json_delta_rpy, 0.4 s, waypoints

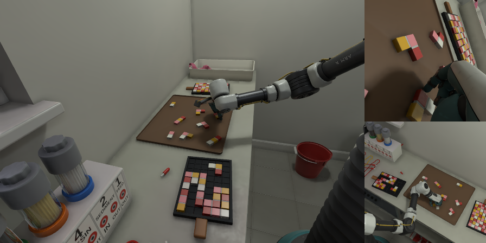R 299 -646 20, -33 -2 -95, -1 -100 2, 35, tips 15 12 124, 15 81 126, 6 43 74, -10 40 66, -22 39 59. Base. Camera 678 130 526, -20 -82 -53, -96 28 -7

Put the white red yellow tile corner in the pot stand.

{"arm": {"grip": 0.29, "thumb": {"thumb_x": -0.1, "thumb_y": 3.3, "thumb_z": 0.0}, "index": {"index_x": 0.0, "index_y": -5.9, "index_z": 0.0}, "middle": {"middle_x": 0.0, "middle_y": 0.3, "middle_z": -0.5}, "ring": {"ring_x": 0.0, "ring_y": -0.1, "ring_z": -0.8}, "little": {"little_x": 0.2, "little_y": 0.0, "little_z": 0.1}}}
